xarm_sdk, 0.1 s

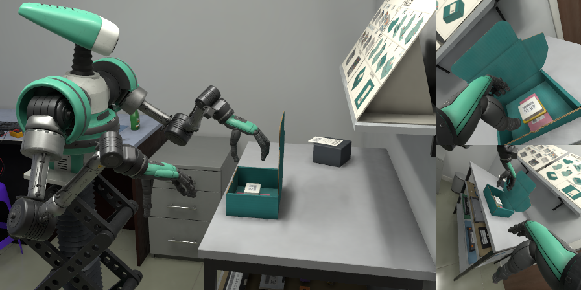R 402 -351 140, 15 15 -98, 65 73 21, 96, tips 15 -12 123, 21 101 126, 4 106 125, -12 107 122, -28 104 103. L 564 5 143, 15 -2 -99, -99 1 -15, 68, tips 15 -5 124, 21 -88 125, 4 -88 125, -12 -89 121, -27 -89 109. Base. Camera 721 -1409 636, -17 94 -30, 98 18 -1
right.set_servo_cartesian([401.9, -350.5, 139.9, 167.7, 0.6, 138.0])
right.set_gripper_position(850)
right.move_thumb(15.0, -12.3, 123.0)
right.move_index(21.1, 101.4, 125.6)
right.move_middle(4.3, 106.4, 125.4)
right.move_ring(-12.5, 106.9, 121.7)
right.move_little(-28.4, 103.8, 102.6)
left.set_servo_cartesian([563.9, 4.8, 143.3, -171.3, -1.1, -90.5])
left.set_gripper_position(602)
left.move_thumb(15.1, -4.9, 124.4)
left.move_index(20.8, -87.9, 125.2)
left.move_middle(3.8, -87.8, 125.3)
left.move_ring(-12.4, -88.6, 121.2)
left.move_little(-27.4, -88.8, 109.3)
base.move(0.0, 0.0, 0.0)

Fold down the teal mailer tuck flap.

right.set_servo_cartesian([422.7, -322.2, 135.1, 165.3, 0.3, 141.1])
right.set_gripper_position(766)
right.move_thumb(15.0, -2.6, 124.5)
right.move_index(21.0, 94.1, 125.7)
right.move_middle(4.3, 96.2, 125.4)
right.move_ring(-12.5, 96.7, 121.8)
right.move_little(-27.4, 96.6, 106.2)
left.set_servo_cartesian([566.7, 2.4, 177.3, -171.3, -1.0, -90.5])
left.set_gripper_position(450)
left.move_thumb(15.1, -15.5, 124.4)
left.move_index(20.8, -76.8, 125.2)
left.move_middle(3.8, -77.7, 125.3)
left.move_ring(-12.4, -77.9, 121.2)
left.move_little(-27.4, -81.1, 109.4)
